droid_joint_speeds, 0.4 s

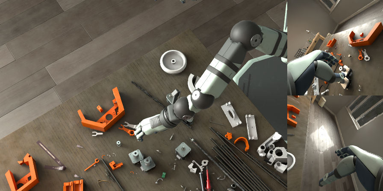R joints 138 -14 62 60 68 -24 -14, 557 75 253, 0 0 -100, 100 0 0, 81, tips 13 -10 103, 18 89 104, 3 90 105, -11 90 102. L joints 135 13 -54 85 -37 -3 5, 540 547 140, 11 7 -99, -92 -38 -13, 38, tips 13 -16 104, 18 -65 105, 3 -67 105, -10 -68 102. Torso joints 572. Camera 364 1109 1652, 13 -41 -90, -98 -21 -5

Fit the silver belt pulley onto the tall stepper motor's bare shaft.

[0.00, 0.00, 0.00, 0.01, 0.00, 0.00, 0.00, 0.00, 0.000, 0.000, 0.000, 0.000, 0.000, 0.000, 0.000, 0.000, 0.000, 0.000, 0.000, 0.000, -0.45, 0.28, 0.33, -1.05, 0.34, -0.39, 0.51, 0.45, 0.000, 0.000, 0.000, 0.000, 0.000, 0.000, 0.000, 0.000, 0.000, 0.000, 0.000, 0.000, 0.000]
